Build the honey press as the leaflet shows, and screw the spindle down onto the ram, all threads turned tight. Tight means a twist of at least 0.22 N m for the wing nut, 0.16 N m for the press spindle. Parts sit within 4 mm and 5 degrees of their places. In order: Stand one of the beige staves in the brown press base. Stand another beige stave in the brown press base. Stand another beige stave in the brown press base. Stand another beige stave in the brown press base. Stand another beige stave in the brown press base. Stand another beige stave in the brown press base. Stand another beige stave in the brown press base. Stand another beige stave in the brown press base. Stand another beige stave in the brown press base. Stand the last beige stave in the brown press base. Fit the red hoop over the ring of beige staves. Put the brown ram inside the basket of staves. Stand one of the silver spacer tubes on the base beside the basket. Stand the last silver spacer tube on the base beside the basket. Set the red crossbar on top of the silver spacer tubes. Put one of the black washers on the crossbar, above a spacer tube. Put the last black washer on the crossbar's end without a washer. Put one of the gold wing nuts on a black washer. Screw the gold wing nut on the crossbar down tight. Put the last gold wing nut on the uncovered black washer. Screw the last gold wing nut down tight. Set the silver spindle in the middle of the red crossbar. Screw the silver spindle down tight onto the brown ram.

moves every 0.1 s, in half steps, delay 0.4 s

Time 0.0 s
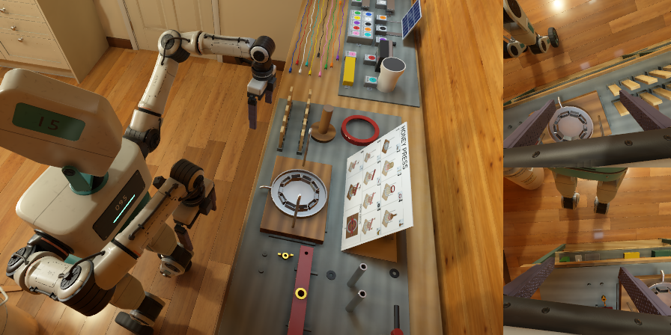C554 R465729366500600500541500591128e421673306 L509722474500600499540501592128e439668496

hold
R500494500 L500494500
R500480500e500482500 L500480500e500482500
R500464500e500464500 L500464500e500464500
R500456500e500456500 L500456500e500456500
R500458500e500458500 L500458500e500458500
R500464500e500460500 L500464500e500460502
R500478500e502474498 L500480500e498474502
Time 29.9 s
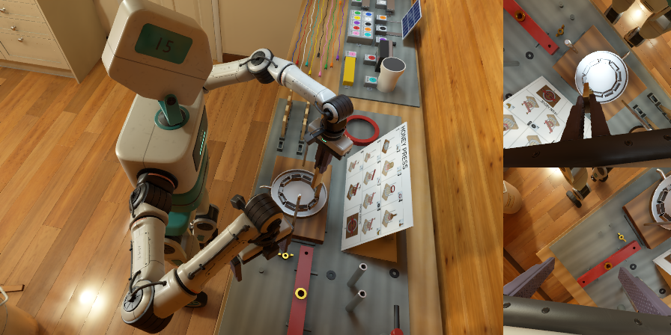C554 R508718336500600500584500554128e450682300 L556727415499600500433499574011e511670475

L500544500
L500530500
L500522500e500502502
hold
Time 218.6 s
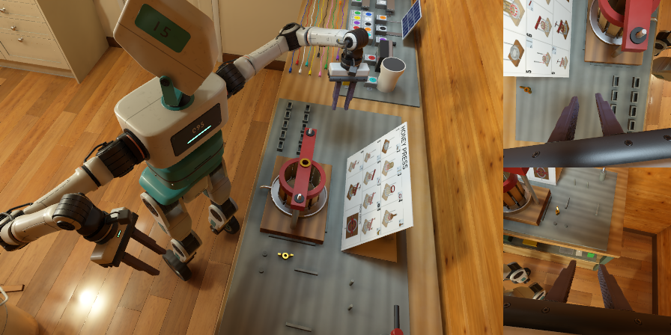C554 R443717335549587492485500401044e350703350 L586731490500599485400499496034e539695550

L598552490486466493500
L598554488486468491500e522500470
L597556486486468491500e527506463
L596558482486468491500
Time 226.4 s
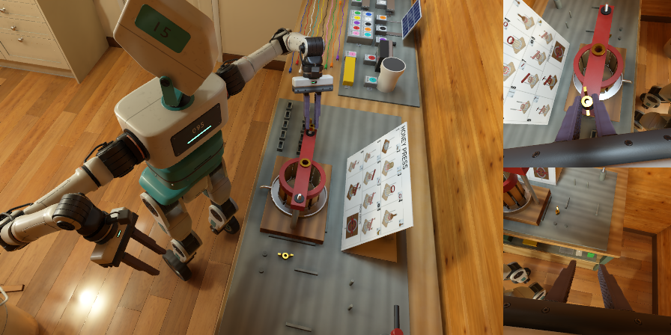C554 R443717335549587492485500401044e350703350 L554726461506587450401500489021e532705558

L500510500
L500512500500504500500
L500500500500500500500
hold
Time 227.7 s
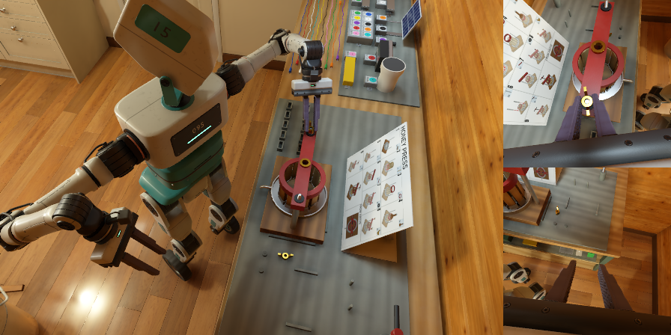C554 R443717335549587492485500401044e350703350 L553729461505586450400500491021e531706559

L500502498500536500500
L500502498500536500500
L500502498500536500500
L500502498500534500500
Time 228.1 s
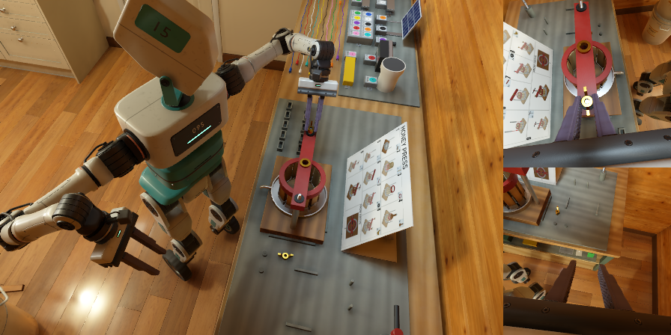C554 R443717335549587492485500401044e350703350 L553729461491586450402500518021e533704557

L500502498500532500500
L500502498500520500500
hold
hold
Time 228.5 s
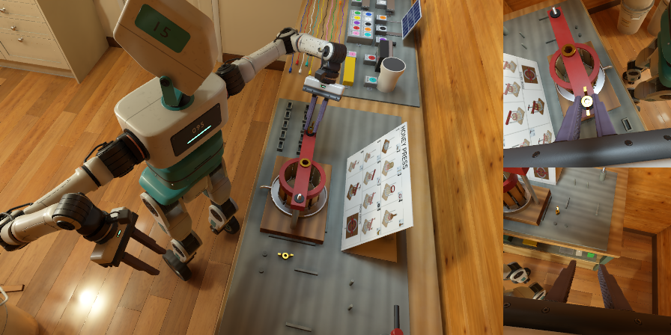C554 R443717335549587492485500401044e350703350 L553729461477586455411500545021e537702553

L502502498500500500540
L502502498500500500540
L502502498500500500540
L500502498500500500531
hold
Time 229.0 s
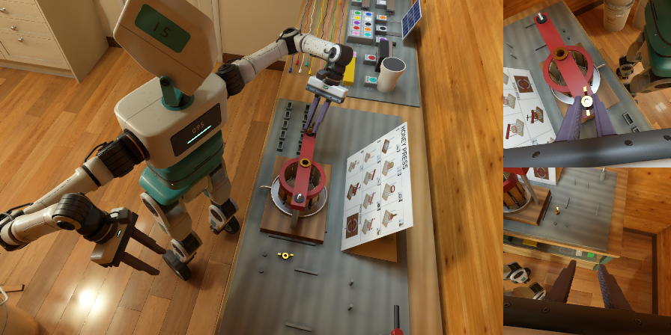C554 R443717335549587492485500401044e350703350 L553729461472586458417500556021e539700551

hold
hold
L500500500503500497500
L500500500507500494500
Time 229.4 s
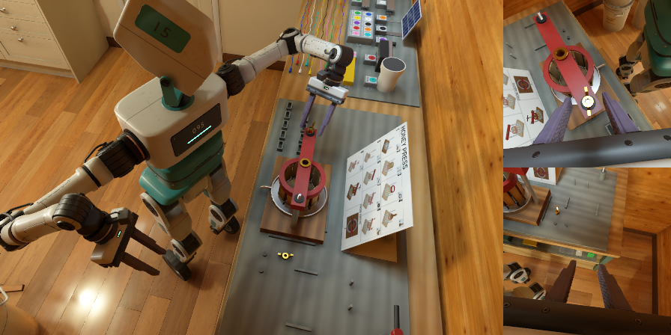C554 R443717335549587492485500401044e350703350 L553729461472586458417500556061e539700550

L500500500514500491500
L502502502520500487500
L502504502523500484500
L500504502527500482500e519468467
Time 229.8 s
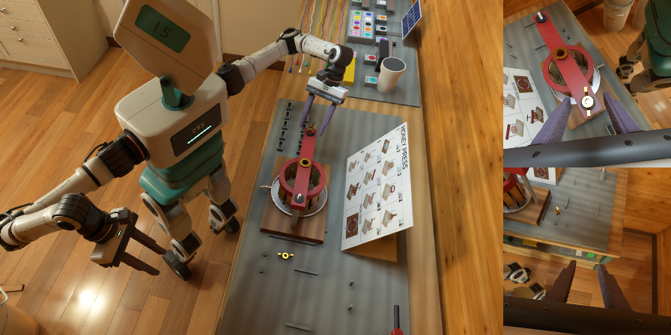C554 R443717335549587492485500401044e350703350 L553729461472586458417500556065e539700550

L500502502528500479500
L502502502529500481500
L500502502525500484500
L500502502521500485500
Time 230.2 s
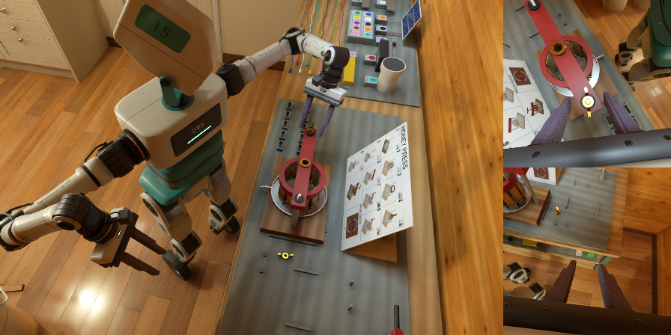C554 R443717335549587492485500401044e350703350 L553730461481594471417500556065e543696545

L500500502514500489500
L498500500509500494500
L485502497
L471502490
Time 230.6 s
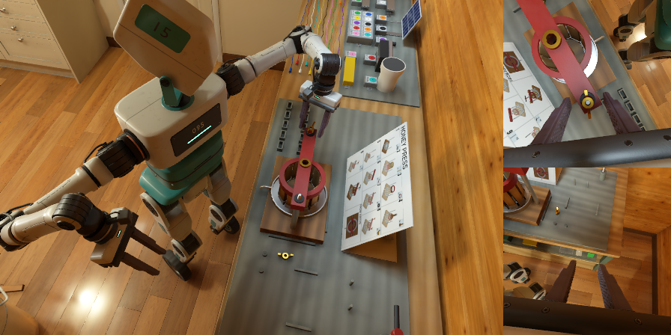C554 R443717335549587492485500401044e350703350 L553730461494600492417500556065e547689537

L460500485500494500500
L455500483500490500500
L452500497500488500500
L454500513500488502500
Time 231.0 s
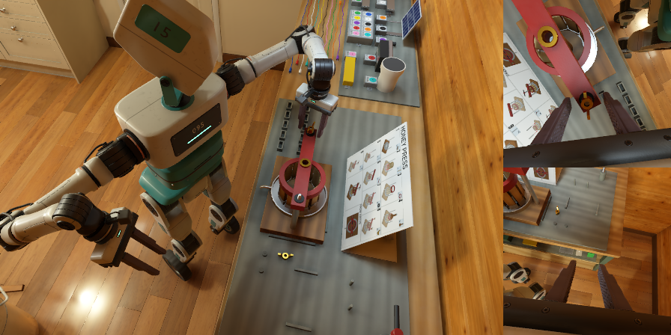C554 R443717335549587492485500401044e350703350 L552730461500600500417500556065e549686533

L465498528498488502500
L482498539498488500500e484510537
L506500552500488500500e480520548
L523500558500486502500
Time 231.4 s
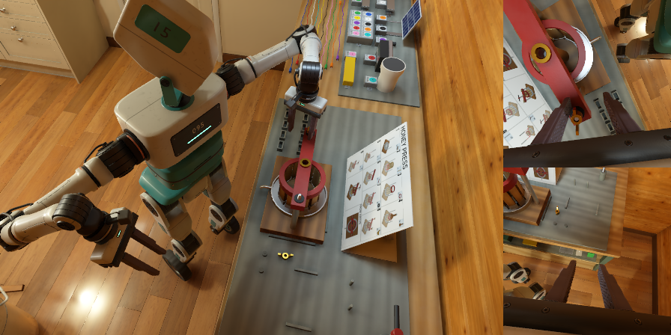C554 R443717335549587492485500401044e350703350 L542730459501600500414500550065e549684531

L535500545502486502500
L542500521502488500500
L544500496502488500500
L544502478500488500500
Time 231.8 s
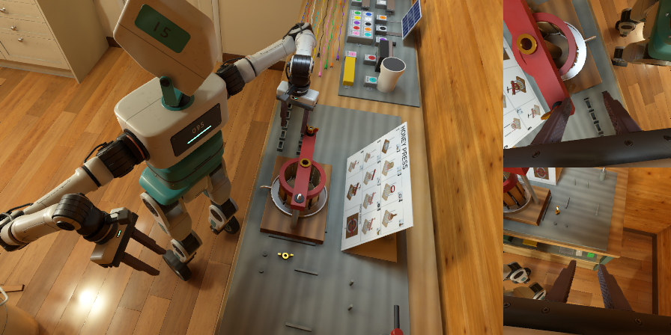C554 R442717335549587492485500401044e350703350 L539730467501600499409501542065e546687538

L532502462500488498500
L515500449500488498500
L494500438500488500500
L479500433500488500500e516464445
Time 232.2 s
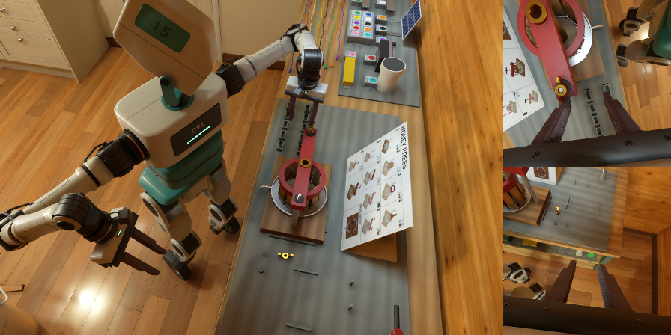C554 R442717335549587492485500401044e350703350 L547730472500600500406499533065e544691542

L466500450500488498500
L457498475498488498500
L452498497498488500500
L454500513498488500500
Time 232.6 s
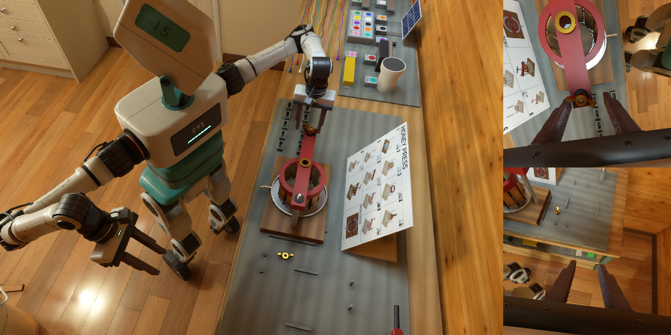C554 R443717335549587492485500401044e350703350 L551730462500600501403499524065e549686533

L468500532500488500500
L484500549500488502500
L501500557500488502500
L515500556500488502500
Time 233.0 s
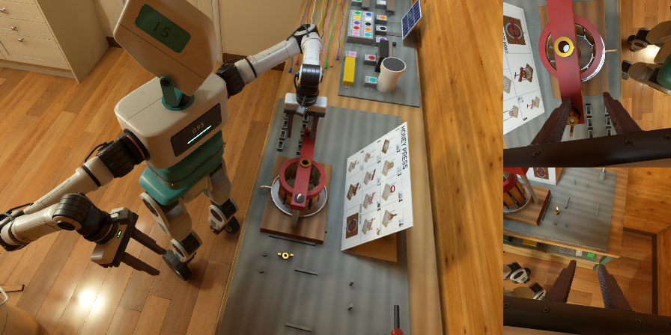C554 R443717335549587492485500401044e350703350 L542730455500600500401500514065e550681527

L529500538500486500500
L543500517502486500500
L547500498502488500500
L545500480502488500500
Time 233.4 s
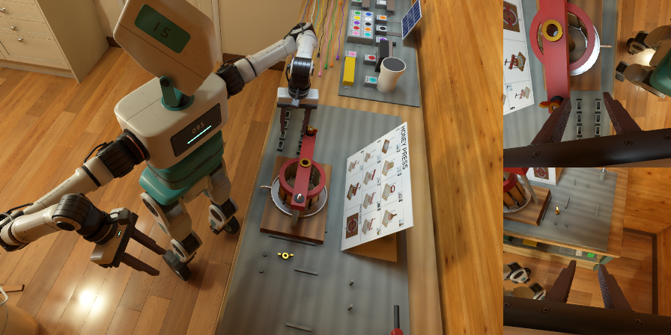C554 R443717335549587492485500401044e350703350 L538730464500600500400500505065e547685536

L533500456500488500500e514472462
L520500436500488498500
L503500434500488498500
L489500441500488500500
